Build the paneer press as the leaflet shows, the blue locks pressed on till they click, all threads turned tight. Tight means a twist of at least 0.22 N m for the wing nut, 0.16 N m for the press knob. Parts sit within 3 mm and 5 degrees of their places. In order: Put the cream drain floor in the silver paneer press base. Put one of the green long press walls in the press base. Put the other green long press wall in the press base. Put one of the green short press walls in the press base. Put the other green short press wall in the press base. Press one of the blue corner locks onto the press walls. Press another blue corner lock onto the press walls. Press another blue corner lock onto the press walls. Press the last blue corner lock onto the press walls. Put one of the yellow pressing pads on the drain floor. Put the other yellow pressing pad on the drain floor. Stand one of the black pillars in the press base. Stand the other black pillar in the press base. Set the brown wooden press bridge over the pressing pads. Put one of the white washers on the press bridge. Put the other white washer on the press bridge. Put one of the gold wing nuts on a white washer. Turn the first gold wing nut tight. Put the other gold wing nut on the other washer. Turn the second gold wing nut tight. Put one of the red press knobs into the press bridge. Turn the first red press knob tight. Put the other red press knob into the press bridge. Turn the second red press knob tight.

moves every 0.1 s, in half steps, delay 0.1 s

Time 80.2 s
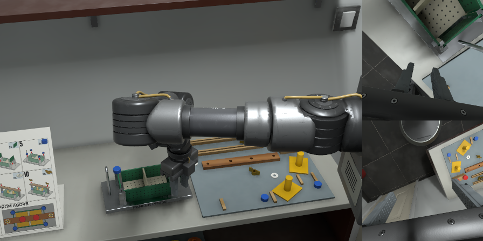C536 R652658521500600500400500501110e705561487 L502748501499600501562500578035e477649453

L646524495498456499500
L644524505500456500500
L643526514501454498500
L643526522501454498500e579534665
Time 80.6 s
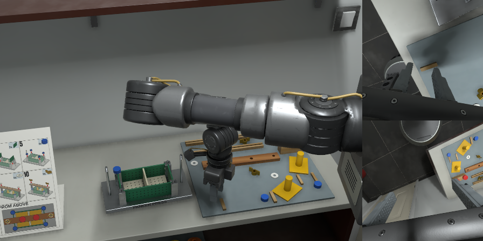C536 R652658522500600500400500501110e704561487 L529753500499600500538500593039e481652473

L639524531499454497500e601532666
L628522534498458499500
L609520533500462500500
L579516527500472500500
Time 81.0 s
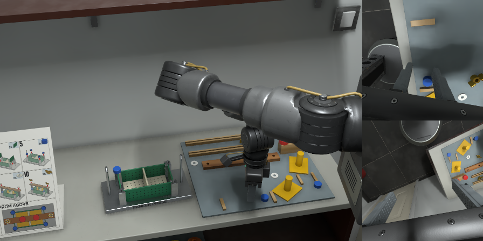C536 R652658522500600500400500501110e704561487 L554758506500600500510500600039e498658504

L551512518501482498500
L526508509501490498500
L509504503
hold
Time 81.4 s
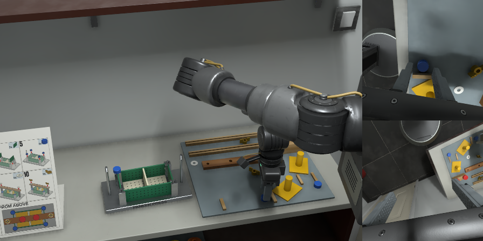C536 R652658522500600500400500501110e704561487 L564760509500600500498500600039e510662515

hold
hold
L500514500
L500526500
